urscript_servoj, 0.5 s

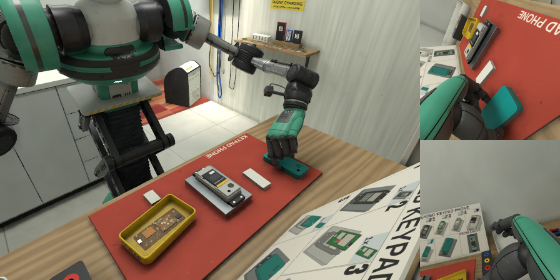R joints 2 29 54 139 78 -78 37, 406 -345 274, 51 66 -55, 86 -39 33, 96, tips 15 -12 123, 21 106 124, 4 106 125, -13 107 122, -28 104 102. L joints 54 48 -42 88 87 -67 -73, 585 212 23, 34 2 -94, -5 100 1, 28, tips 15 -15 124, 14 -72 125, 6 -44 67, -10 -40 59, -21 -40 54. Torso joints 212. Base. Camera 871 -253 425, -66 51 -55, 61 79 0
servoj([0.0431, 0.4979, 0.9497, 2.4303, 1.3555, -1.3582, 0.6536]) # right
rq_move(0) # right
set_thumb([0.015, -0.012, 0.123]) # right
set_index([0.021, 0.106, 0.124]) # right
set_middle([0.004, 0.106, 0.125]) # right
set_ring([-0.013, 0.107, 0.122]) # right
set_little([-0.028, 0.104, 0.102]) # right
servoj([0.9485, 0.8420, -0.7281, 1.5327, 1.5179, -1.1675, -1.2664]) # left
rq_move(181) # left
set_thumb([0.015, -0.015, 0.124]) # left
set_index([0.014, -0.072, 0.125]) # left
set_middle([0.006, -0.044, 0.067]) # left
set_ring([-0.010, -0.040, 0.059]) # left
set_little([-0.021, -0.040, 0.054]) # left
set_torso([0.212])
set_base([0.000, 0.000, 0.0000])

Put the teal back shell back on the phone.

servoj([0.0430, 0.4978, 0.9498, 2.4292, 1.3558, -1.3580, 0.6527]) # right
servoj([0.9731, 0.8235, -0.7289, 1.6232, 1.4794, -1.1704, -1.1414]) # left
rq_move(220) # left
set_thumb([0.016, -0.036, 0.121]) # left
set_index([0.017, -0.052, 0.120]) # left
set_middle([0.006, -0.044, 0.063]) # left
set_ring([-0.011, -0.042, 0.057]) # left
set_little([-0.021, -0.041, 0.051]) # left
set_base([0.000, 0.000, -0.0001])
